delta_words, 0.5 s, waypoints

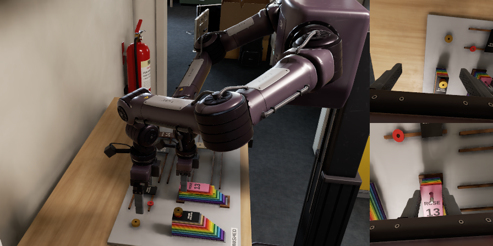R 22 814 994, 0 100 0, 12 0 99, 39. L -93 698 800, 0 100 0, 12 0 99, 110. Base. Camera 1632, 1 50 86, 100 -3 0

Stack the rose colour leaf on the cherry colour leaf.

R down 1 away 1 tipaway 0 open 15 L away 1 B500500500
